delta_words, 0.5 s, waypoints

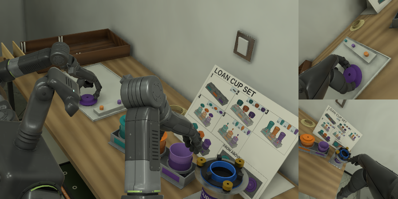R 104 636 825, 0 100 0, 87 0 50, 96, tips 15 -12 123, 21 106 124, 4 106 125, -13 107 122, -28 104 102. L -178 888 1471, 0 100 0, -91 0 -41, 48, tips 15 -16 124, 24 -78 125, 6 -79 125, -10 -40 66, -21 -39 59. Base. Camera 1759, 4 51 86, 100 -8 0

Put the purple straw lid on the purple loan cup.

R right 0 tipaway 0 L right 1 up 15 close 17t501479497i499512499m500511498r500500495l501499495 B500500500
